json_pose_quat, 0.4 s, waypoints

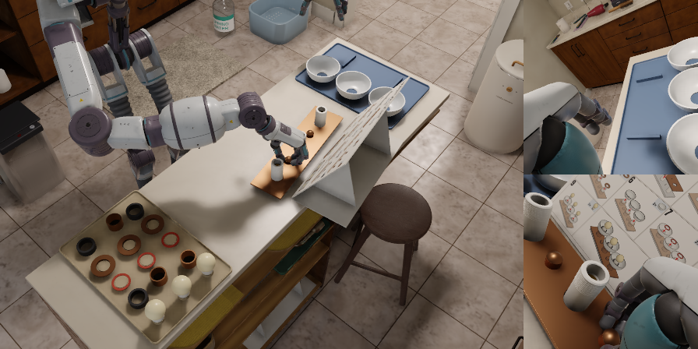R 757 155 42, -2 0 -100, 67 74 -1, 16, tips 20 41 152, 33 77 154, 9 77 153. L 382 611 194, 0 0 -100, -70 -71 0, 119, tips 22 14 152, 34 -130 153, 9 -130 155. Camera 1558 -551 1267, -50 38 -78, 60 80 0
{"right": {"position": [0.757, 0.155, 0.042], "rotation": [0.007, -0.361, -0.932, 0.003], "gripper": 0.016, "thumb": [0.020, 0.041, 0.152], "index": [0.033, 0.077, 0.154], "middle": [0.009, 0.077, 0.153]}, "left": {"position": [0.382, 0.611, 0.194], "rotation": [0.001, 0.925, -0.381, 0.003], "gripper": 0.119, "thumb": [0.022, 0.014, 0.152], "index": [0.034, -0.130, 0.153], "middle": [0.009, -0.130, 0.155]}}

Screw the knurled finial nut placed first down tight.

{"right": {"position": [0.758, 0.158, 0.043], "rotation": [0.002, -0.682, -0.732, 0.001], "gripper": 0.000, "thumb": [0.023, 0.053, 0.148], "index": [0.032, 0.073, 0.152], "middle": [0.009, 0.072, 0.151]}, "left": {"position": [0.382, 0.613, 0.194], "rotation": [-0.001, 0.924, -0.383, 0.001], "index": [0.034, -0.130, 0.154]}}
